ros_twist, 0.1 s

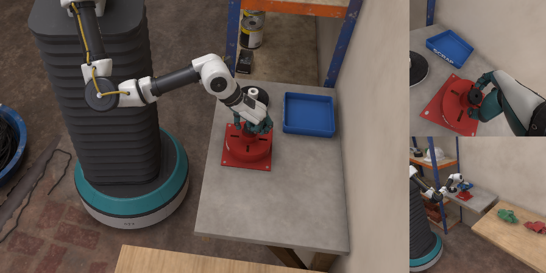R 473 -436 955, 0 0 -100, 98 -19 0, 53, tips 16 13 124, 23 81 125, 7 81 125, -10 40 66, -21 39 59. Base. Camera 298 -1242 1884, 3 64 -77, 100 -4 1

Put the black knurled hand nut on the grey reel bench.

twist: {linear: {x: 0.002, y: 0.004, z: 0.001}, angular: {x: 0.00, y: 0.00, z: 0.00}}
gripper: {position: 0.052}
thumb: {thumb_x: 0.000, thumb_y: 0.000, thumb_z: 0.000}
index: {index_x: 0.000, index_y: 0.000, index_z: 0.000}
middle: {middle_x: 0.000, middle_y: 0.000, middle_z: 0.000}
ring: {ring_x: 0.000, ring_y: 0.000, ring_z: 0.000}
little: {little_x: 0.000, little_y: 0.000, little_z: 0.000}
cmd_vel: {linear: {x: 0.000, y: 0.000}, angular: {z: 0.00}}
